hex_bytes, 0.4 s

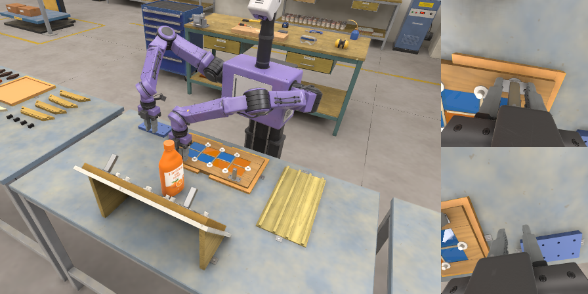R -301 757 1107, 0 100 0, -89 0 46, 28. L -150 824 994, 0 100 -1, -88 0 47, 40. Base. Camera 865, 2 61 79, 100 -4 0

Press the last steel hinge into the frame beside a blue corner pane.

800800800800800800B388077FE6257F57ED7F593A800800800
